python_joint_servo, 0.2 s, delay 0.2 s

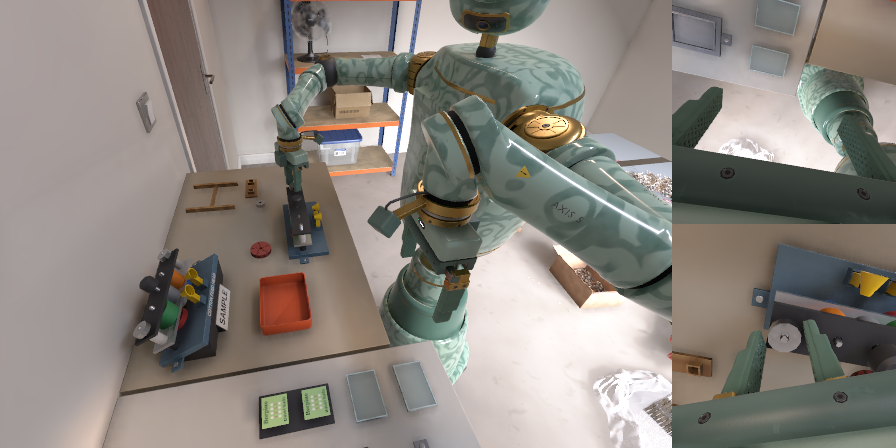R joints 88 42 -95 106 113 -100 -110, 444 -183 1002, 0 -1 -100, -43 90 -1, 37. L joints 71 87 -44 130 157 -139 98, 301 380 1176, 0 0 -100, 0 -100 0, 110. Torso joints 403. Base. Camera 491 655 1528, -16 -76 -63, -98 20 2
right.servo_j([1.537, 0.727, -1.663, 1.849, 1.979, -1.739, -1.917])
right.gripper.move(0.037)
left.servo_j([1.244, 1.514, -0.768, 2.271, 2.748, -2.422, 1.717])
left.gripper.move(0.110)
torso.move(0.403)
base.move(0.000, 0.000, 0.000)

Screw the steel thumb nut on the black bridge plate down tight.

right.servo_j([1.538, 0.724, -1.663, 1.847, 1.980, -1.740, -1.916])
right.gripper.move(0.017)
base.move(0.000, 0.000, -0.001)
